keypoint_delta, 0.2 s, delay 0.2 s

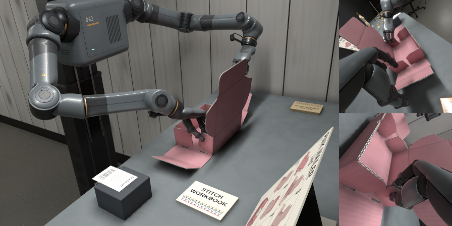R 74 566 977, 39 87 -28, 75 -12 65, 0, tips 17 40 122, 24 53 124, 6 54 124, -13 55 122. L 260 467 1284, -5 100 -7, 48 9 87, 48, tips 17 -2 124, 27 -90 126, 6 -44 75, -13 -40 67. Base. Camera 627, -4 43 90, 100 8 0

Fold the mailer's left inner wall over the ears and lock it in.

R500502500499501501499501501t505527486i498480490m500493497r500495498 L533550542491500481501498502t500491500i500507500m500500500r500500500 B500500500
